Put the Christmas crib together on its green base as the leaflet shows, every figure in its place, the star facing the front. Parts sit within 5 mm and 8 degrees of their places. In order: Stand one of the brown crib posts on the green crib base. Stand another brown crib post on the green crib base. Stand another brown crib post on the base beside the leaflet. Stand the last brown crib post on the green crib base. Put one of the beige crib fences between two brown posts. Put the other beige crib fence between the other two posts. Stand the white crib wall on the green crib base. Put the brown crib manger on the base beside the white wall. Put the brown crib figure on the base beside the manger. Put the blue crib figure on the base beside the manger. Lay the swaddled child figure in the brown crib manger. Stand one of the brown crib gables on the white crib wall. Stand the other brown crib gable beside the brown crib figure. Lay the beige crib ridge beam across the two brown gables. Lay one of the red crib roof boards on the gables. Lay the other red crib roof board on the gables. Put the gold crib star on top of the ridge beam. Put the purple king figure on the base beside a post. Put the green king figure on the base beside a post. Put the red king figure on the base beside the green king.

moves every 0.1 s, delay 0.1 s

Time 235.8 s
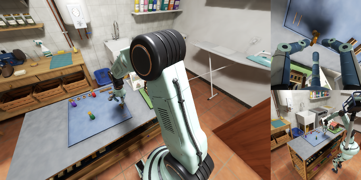C547 R474643357500600499454501589033t500475646i521512647m479512647e515525304

R500523500
R500514500
R500504500
hold
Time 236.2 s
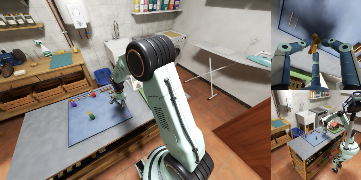C547 R474652357501600499454501589033t500475646i521512647m479512647e512530308

hold
Rt500505500i496498500m505498500
hold
Rt500505500i496498500m505497500
Rt500505500i496498500m505497500
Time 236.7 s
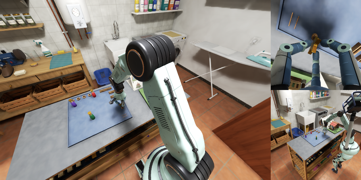C547 R474652357501600499454501589025t500480646i518510647m483510647e512529308

Rt500505500i496498500m505497500
Rt500505500i496497500m505497500
Rt500505500i496497500m505497500
Rt500499500i495497500m501499500
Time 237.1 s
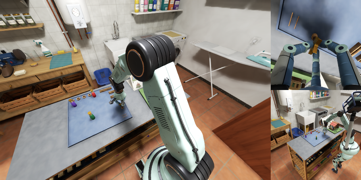C547 R474652357501600499454501589015t500484647i514508647m487508647e512529308

Ri495497499
Rt500505498i497497498m505496497
Rt500510496i495497496m509494495
Rt500512495i494495495m511493494
